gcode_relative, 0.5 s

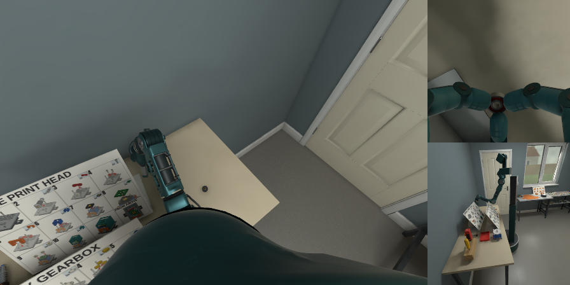R 513 151 78, -1 3 -100, -67 -75 -2, 16, tips 0 -18 136, 13 7 136, -14 8 136. Base. Camera 99 -17 785, 55 -13 -82, -23 -97 0

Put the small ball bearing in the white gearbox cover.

G91 G1 X17.1 Y8.3 Z115.3 A1.8 B-0.3 C9.3 S1.4
